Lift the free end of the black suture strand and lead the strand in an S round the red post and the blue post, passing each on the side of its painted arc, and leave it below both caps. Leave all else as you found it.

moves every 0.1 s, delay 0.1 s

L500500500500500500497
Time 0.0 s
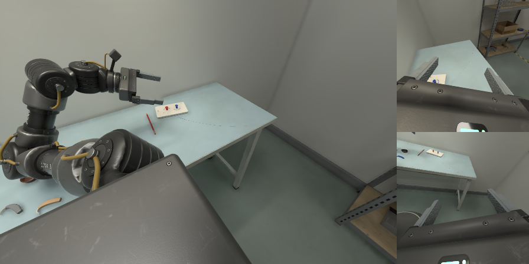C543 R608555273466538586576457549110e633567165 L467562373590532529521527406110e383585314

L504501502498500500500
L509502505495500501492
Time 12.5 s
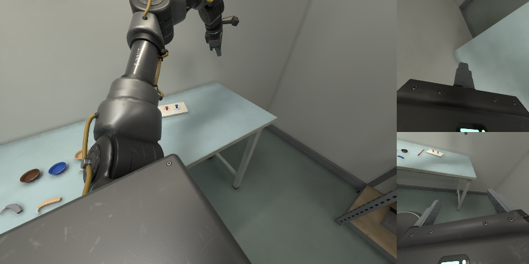C543 R608555273467538586576457549110e633567165 L527555453529583548490553416000e471512373

L499506513498490485500
L500506509499492488500
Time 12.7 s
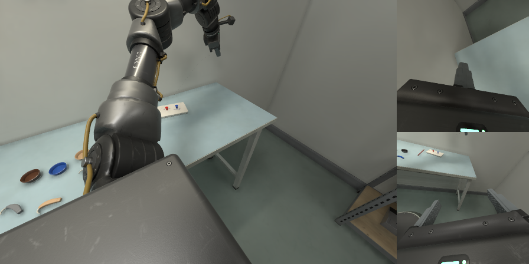C543 R608555273467538586576457549110e633568165 L527556457534580549502552414000e468515374

L501504505500494491500
L501501502500497495500
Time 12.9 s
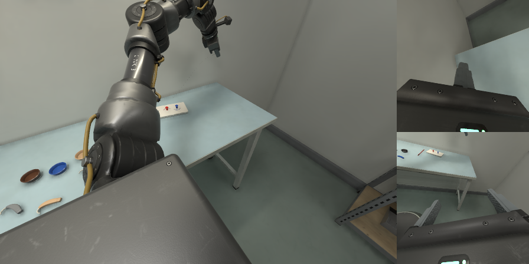C543 R608555273467538586576457549110e633568165 L526557459538578550512550414000e465518375

hold
hold
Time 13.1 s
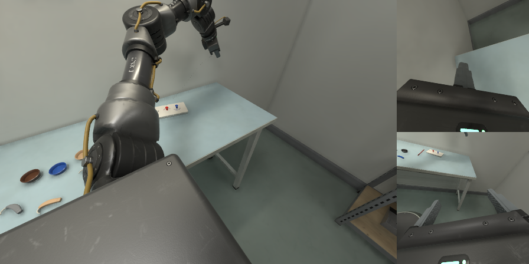C543 R608555273466538586576457549110e633568165 L527558459540576552516550415000e463519376

hold
hold
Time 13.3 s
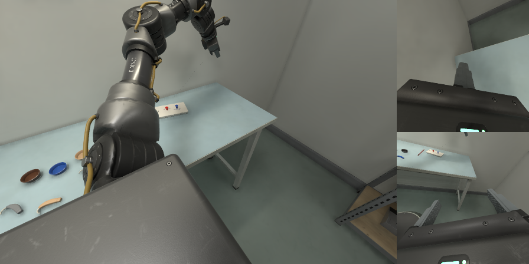C543 R608555273467538586576457549110e633568165 L527558459540576552516549415000e463519376

L500500500
hold
hold
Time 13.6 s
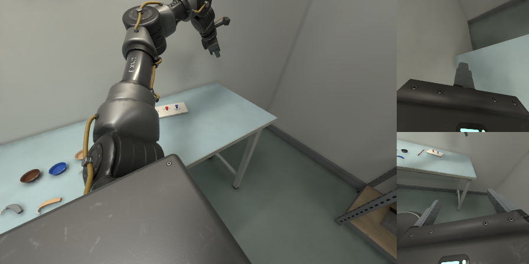C543 R608555273467538586576457549110e633568165 L527558459540576552516549415000e463519376

hold
L499499499500499499500
L497496498499496496500
L494491496498493492500
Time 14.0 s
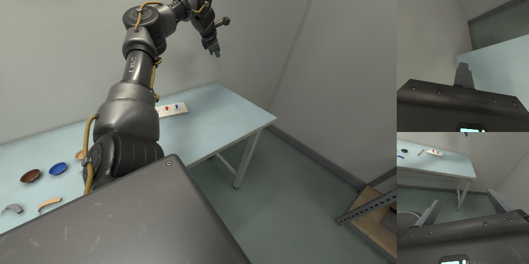C543 R608555273467538586576457549110e633568165 L527558459540576552517549415000e463519376

L492486492497491487500
L491483489497489485500
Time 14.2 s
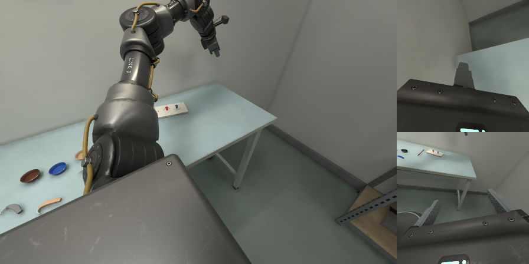C543 R608555273466538586576457549110e632568165 L526556458541574553523547415000e460520376

L491482486497490485500
L494482482498493487500
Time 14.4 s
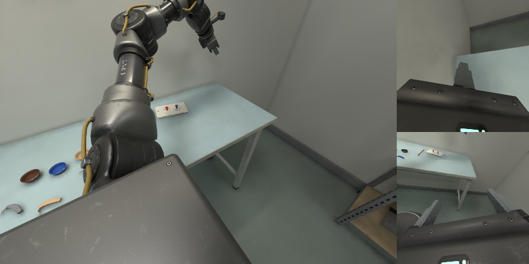C543 R608555273466538586576457549110e633568165 L524553456545571554534543416000e454522376

L501485471499500491500
L508489462500505494500
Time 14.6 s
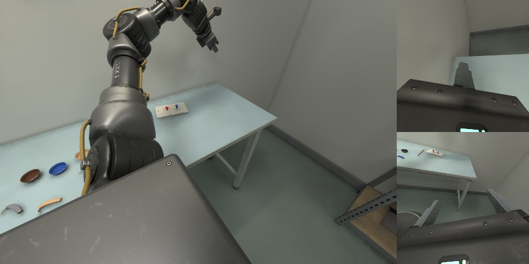C543 R608555273466538586576457549110e633568165 L522549453548567556543538418000e448524375

L514493455500507497500
L518497453500507498500
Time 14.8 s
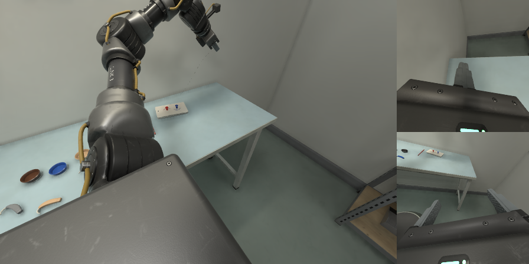C543 R608555273466538586576457549110e633568165 L524547446553565555542536417000e443526375

L520503451499504498500
L520510451497501498500
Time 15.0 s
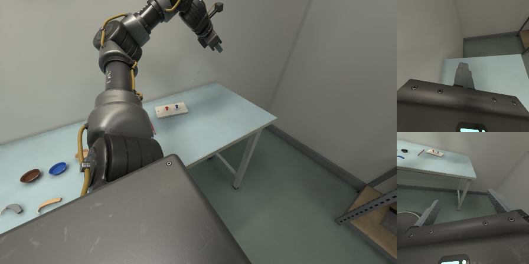C543 R608555273466538586576457549110e633568165 L527546436556564552539535415000e440528374

L519516451496499498500e497501499
L518519451496498498500e500498499
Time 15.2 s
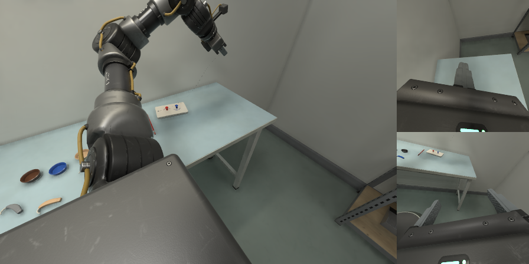C543 R608555273466538586576457549110e633568165 L531548426558563551539534414000e439529374

L515522449496498499500e503497500
L512525447494497501500e508494501
